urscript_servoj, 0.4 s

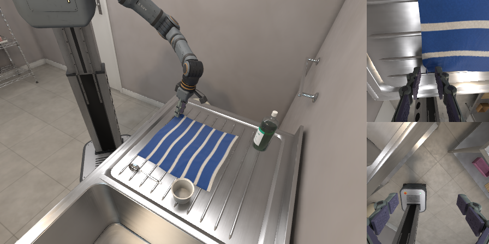R joints 57 0 59 0 -116 0, 642 -216 246, 0 0 -100, 0 -100 0, 106. L joints -6 50 89 60 -90 41, 372 436 27, -12 -17 -98, 68 -73 4, 28. Torso joints 874. Camera 1059 226 601, -71 24 -67, 28 96 5
servoj([0.9870, 0.0001, 1.0336, -0.0001, -2.0197, -0.0005]) # right
rq_move(0) # right
servoj([-0.1105, 0.8802, 1.5529, 1.0503, -1.5705, 0.7214]) # left
rq_move(187) # left
set_torso([0.874])

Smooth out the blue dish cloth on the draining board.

servoj([0.9872, -0.0010, 1.0334, -0.0012, -2.0196, -0.0002]) # right
servoj([-0.1045, 0.8606, 1.5353, 1.0308, -1.5671, 0.7074]) # left
